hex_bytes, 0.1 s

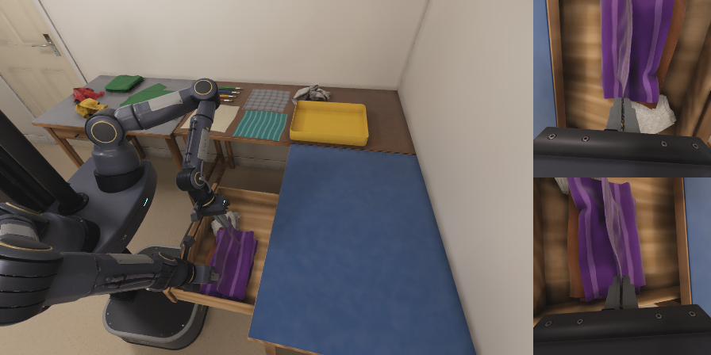R -203 785 325, 40 87 28, 92 -36 -17, 2. L -187 769 514, 34 93 -12, -92 36 16, 2. Base. Camera 1589, -3 72 69, 100 5 0

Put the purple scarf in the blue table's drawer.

7F97C381A7F38017FCFEF80284481C800800800F80800800800
